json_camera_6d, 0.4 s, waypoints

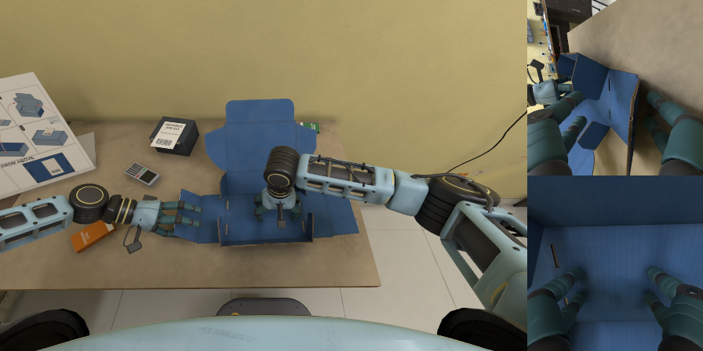R 37 107 634, 0 56 83, -100 3 -2, 78, tips 19 -47 131, 19 47 131, -19 47 131, -19 -47 131. L -196 126 580, 81 29 50, -58 48 66, 77, tips 19 47 131, 19 -47 131, -19 -46 131, -19 47 131. Base. Head 0 56. Camera 602, 0 -56 -83
{"right": {"position": [0.037, 0.107, 0.634], "rotation": [0.036, 0.828, -0.560, -0.999, 0.029, -0.021], "gripper": 0.078, "thumb": [0.019, -0.047, 0.131], "index": [0.019, 0.047, 0.131], "middle": [-0.019, 0.047, 0.131], "ring": [-0.019, -0.047, 0.131]}, "left": {"position": [-0.196, 0.126, 0.580], "rotation": [0.045, 0.828, -0.559, -0.578, 0.478, 0.661], "gripper": 0.077, "thumb": [0.019, 0.047, 0.131], "index": [0.019, -0.047, 0.131], "middle": [-0.019, -0.046, 0.131], "ring": [-0.019, 0.047, 0.131]}, "base": [0.000, 0.000, 0.000], "head": [-0.002, 0.976]}

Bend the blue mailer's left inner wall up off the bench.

{"right": {"position": [0.038, 0.113, 0.642], "rotation": [0.032, 0.828, -0.560, -0.999, 0.025, -0.019], "gripper": 0.078, "thumb": [0.019, -0.046, 0.131], "index": [0.019, 0.048, 0.132], "middle": [-0.019, 0.047, 0.132], "ring": [-0.019, -0.049, 0.132]}, "left": {"position": [-0.161, 0.119, 0.574], "rotation": [0.046, 0.832, -0.553, -0.546, 0.485, 0.683], "gripper": 0.078, "thumb": [0.019, 0.047, 0.131], "index": [0.019, -0.047, 0.131], "middle": [-0.019, -0.047, 0.131], "ring": [-0.019, 0.047, 0.131]}, "base": [0.000, 0.000, 0.000], "head": [-0.003, 0.976]}
